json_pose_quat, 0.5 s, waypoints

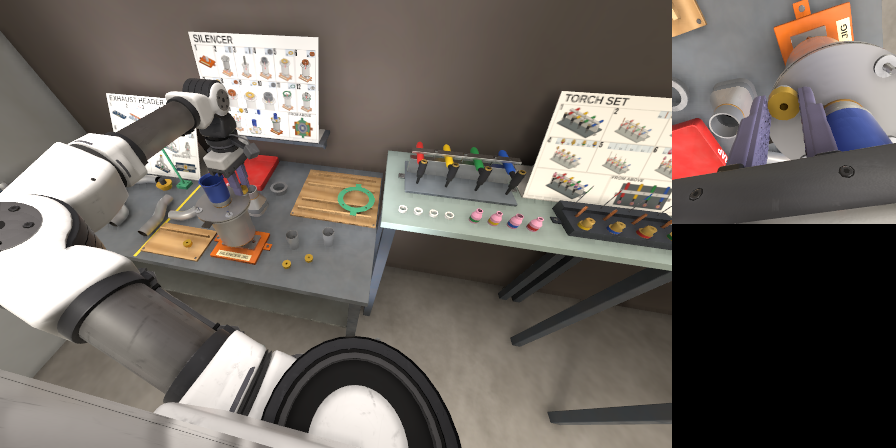R 673 362 210, 0 0 -100, -100 7 0, 25. Base. Head 11 49. Camera 247 16 610, 65 13 -75, 20 -98 0
{"arm": {"position": [0.673, 0.362, 0.210], "rotation": [0.001, -0.680, 0.733, 0.001], "gripper": 0.025}, "base": [0.000, 0.000, 0.000], "head": [0.199, 0.848]}

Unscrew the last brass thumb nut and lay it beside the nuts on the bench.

{"arm": {"position": [0.673, 0.361, 0.210], "rotation": [0.000, -0.971, 0.240, 0.002], "gripper": 0.000}, "head": [0.198, 0.848]}
